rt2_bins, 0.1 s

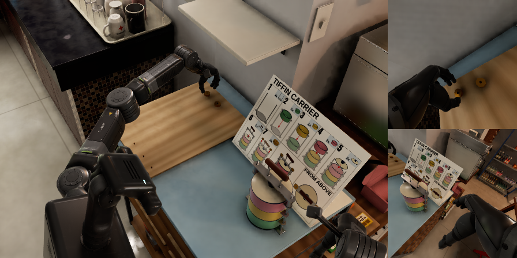R 585 -227 256, -11 27 -96, 92 39 0, 96, tips 15 -12 123, 21 106 124, 4 106 125, -13 107 122, -28 104 102. L 692 585 51, 0 0 -100, -97 -23 0, 38, tips 15 -20 124, 24 -73 126, 6 -73 126, -10 -40 66, -22 -39 60. Base. Camera 111 -484 1088, 30 62 -73, 90 -43 1

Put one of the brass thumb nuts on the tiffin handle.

0 128 128 128 128 128 128 0 128 128 128 128 128 128 128 128 128 128 128 128 128 128 128 128 129 123 128 128 128 153 128 128 128 128 128 128 128 128 128 128 128 128 128 128 128 128 128 128
